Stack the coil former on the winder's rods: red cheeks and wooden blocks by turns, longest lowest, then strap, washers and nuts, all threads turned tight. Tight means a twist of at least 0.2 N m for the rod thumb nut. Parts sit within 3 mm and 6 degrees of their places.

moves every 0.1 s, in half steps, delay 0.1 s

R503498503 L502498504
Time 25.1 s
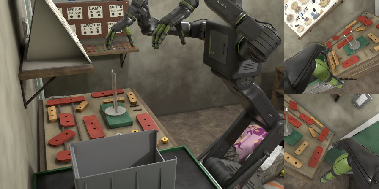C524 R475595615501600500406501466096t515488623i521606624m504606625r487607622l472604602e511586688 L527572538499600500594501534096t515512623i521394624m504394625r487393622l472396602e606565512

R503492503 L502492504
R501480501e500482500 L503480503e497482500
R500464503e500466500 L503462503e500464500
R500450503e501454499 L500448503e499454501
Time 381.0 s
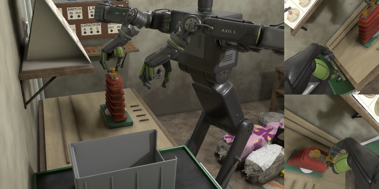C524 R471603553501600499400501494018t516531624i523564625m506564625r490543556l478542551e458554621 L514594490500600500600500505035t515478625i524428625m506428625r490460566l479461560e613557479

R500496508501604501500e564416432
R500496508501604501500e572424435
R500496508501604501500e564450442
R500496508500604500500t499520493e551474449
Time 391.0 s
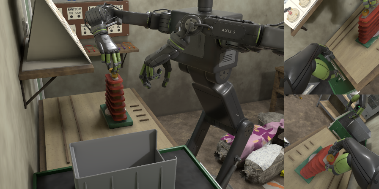C524 R470603554500600500555500417031t515524625i524570625m506570625r490540566l478539559e454563646 L514594490500600500600500505035t515478625i524428625m506428625r490460566l479461560e613557479

hold
hold
Rt500506500i500495500m500495500
hold
Rt500506500i500495500m500495500
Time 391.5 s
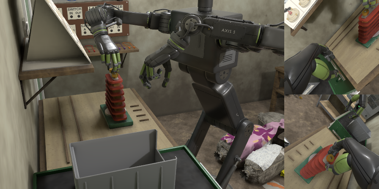C524 R470603554500600500555500417025t515528625i524567626m506568626r490540566l478539559e454563646 L514594490500600500600500505035t515478625i524428625m506428625r490460566l479461560e613557479

Rt500502499i499499499m500499499
Rt501507498i499496499m500497499r500500499l500500499
Rt501515495i499493498m500493497r500500497l501500497
R500498503500506500500t502519493i499490497m500490496
R500496503500538500500r500500497
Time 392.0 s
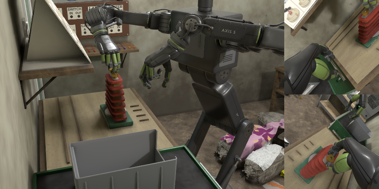C524 R470603554500600500555500417019t515532624i524566625m506566625r490540564l479539557e454563646 L514594490500600500600500505035t515478625i524428625m506428625r490460566l479461560e613557479

R500496503500572500500t501518494i498490497m499489496r500500497l501501498e507466534
R500496503499586501500l500500498
R500494503499586501500r500500497l500500498
R499494501499586501500t501517494i498489497r500500497l500500498
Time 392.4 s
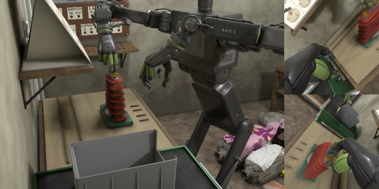C524 R470603554500600500508500400018t516533623i524566625m506565625r490540561l479540555e456555652 L514594490500600500600500505035t515478625i524428625m506428625r490460566l479461560e613557479

R499494501499588501500e512448478
R499494501499590501500m500491497r500501498l500501498
R499494501499594501500e514452440
R497494500499602501500
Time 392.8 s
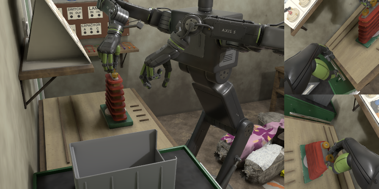C524 R471603553500600500447500415018t516532624i524565625m506565625r490540558l479540552e458545644 L514594490500600500600500505035t515478625i524428625m506428625r490460566l479461560e613557479

R497494500499606501500t499518494r499501499l500501499e522458404
R499494501499606501500
R499494501499608501500e533474398
R499494501500608500500t501520493i499492498m500493497r500501499
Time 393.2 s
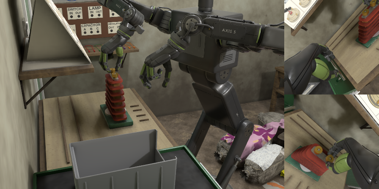C524 R471603553500600500403500476018t515531624i524564625m506564625r490541557l478541551e463538624 L514594490500600500600500505035t515478625i524428625m506428625r490460566l479461560e613557479

R500494503500606500500e552466410
R500494503501606501500e561458418
R500494503501608501500
R501494501500608500500e539500436
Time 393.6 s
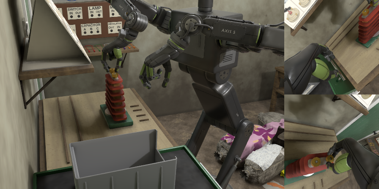C524 R471603552499600500414499552018t514531624i524564625m506564625r490542556l478541551e473533607 L514594490500600500600500505035t515478625i524428625m506428625r490460566l479461560e613557479

R500494503499606499500e534502444
R501494501500602500500e532504453
R503494503500570500500e522504469
Rm500490496r500501499
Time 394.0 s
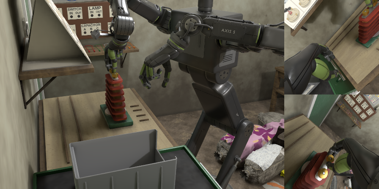C524 R470603552500600501473499596018t514532624i524564625m506566625r490542556l478541551e479533598 L514594490500600500600500505035t515478625i524428625m506428625r490460566l479461560e613557479

R503494503499504499500
R503494503
R503494503500500500500t503515495i498492497m500491496
Rt501507498i499497499m500496499
